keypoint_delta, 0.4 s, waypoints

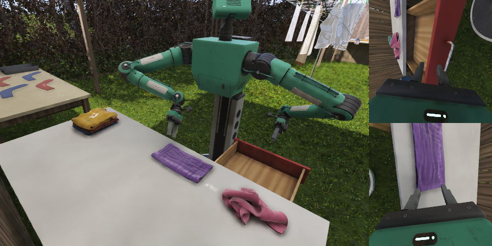R -56 577 889, -15 75 -64, -39 -64 -66, 56. L 562 644 969, -53 55 -64, 36 83 42, 34. Base. Camera 1461, 1 49 87, 100 -3 0

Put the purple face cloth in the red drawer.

R479480448525513537551531512 L389494397493490492497487496 B500500500
